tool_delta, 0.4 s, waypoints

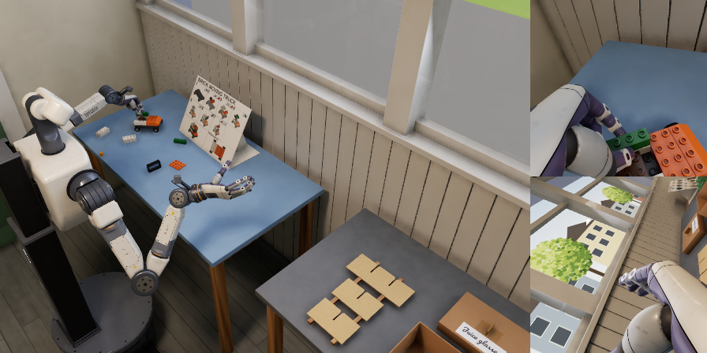R -107 1043 1261, 70 -36 62, 66 -1 -75, 96, tips 15 -12 123, 21 106 124, 4 106 125, -13 107 122, -28 104 102. L -656 1337 2099, 45 89 -3, -7 0 -100, 3, tips 16 -34 124, 16 -59 125, 7 -45 63, -10 -43 56, -22 -42 51. Base. Camera 1410, -1 65 76, 100 2 0

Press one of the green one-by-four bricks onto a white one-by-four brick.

R500499501 L495500509499500501497t504467484i506532483m500501501r500500501l500500501
